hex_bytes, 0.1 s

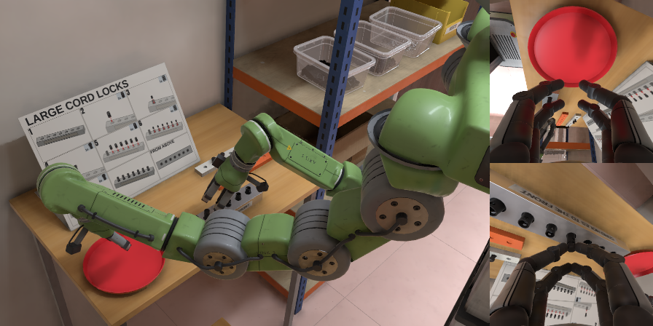R -41 873 910, -42 90 11, -26 0 -97, 8, tips 18 -12 146, 18 12 146, -18 5 145, -18 -5 145. L -238 839 754, 24 89 39, -85 0 52, 21, tips 18 19 146, 18 -19 146, -18 -18 146, -18 19 147. Base. Camera 943, 3 64 77, 100 -4 0

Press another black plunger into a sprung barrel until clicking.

800800800800800800FFF800800800800800800800800800800800800800800800800800800D44800800800800800800800800800800800800800800800
